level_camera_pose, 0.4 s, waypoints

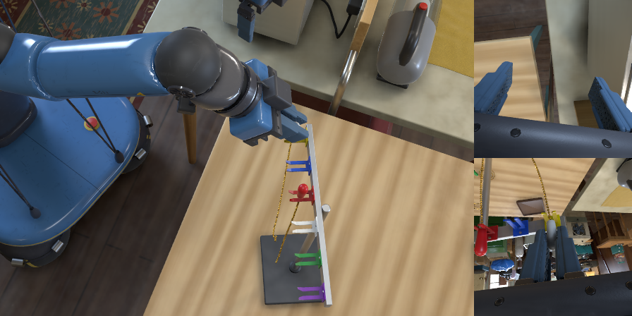R 113 769 387, 64 76 3, -5 0 100, 13. L 87 961 717, 0 100 0, 60 0 80, 94. Camera 1943, 4 91 40, 100 -4 0
R528692347564576503495500600013 L522740429500600500560500580094

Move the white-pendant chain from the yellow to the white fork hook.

R524692346564576503495500600010
